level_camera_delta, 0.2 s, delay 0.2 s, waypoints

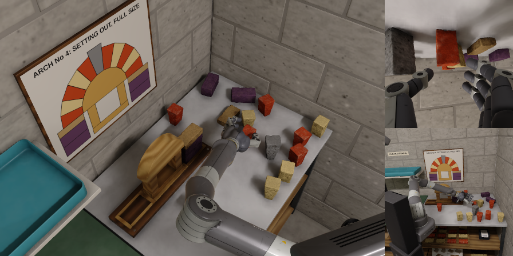R 214 1257 1019, 40 49 77, -85 -10 51, 66, tips 0 -46 176, 30 44 178, 0 44 178, -30 44 178. Base. Camera 1376, 0 77 64, 100 1 0

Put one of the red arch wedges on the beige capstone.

R516554518500500500495t500504500i500496500m500496500r500496500 B500500501
